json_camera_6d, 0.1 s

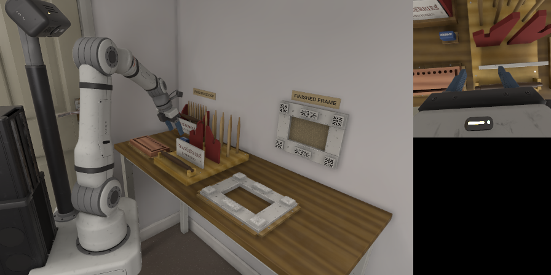R -143 -35 1204, 29 77 57, 66 27 -70, 73. Base. Camera 564, 2 -93 -36
{"arm": {"position": [-0.143, -0.035, 1.204], "rotation": [0.689, -0.584, 0.429, 0.663, 0.270, -0.698], "gripper": 0.073}, "base": [0.000, 0.000, 0.000]}

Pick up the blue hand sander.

{"arm": {"position": [-0.156, -0.049, 1.254], "rotation": [0.687, -0.585, 0.432, 0.670, 0.279, -0.688], "gripper": 0.073}, "base": [0.000, 0.000, 0.000]}
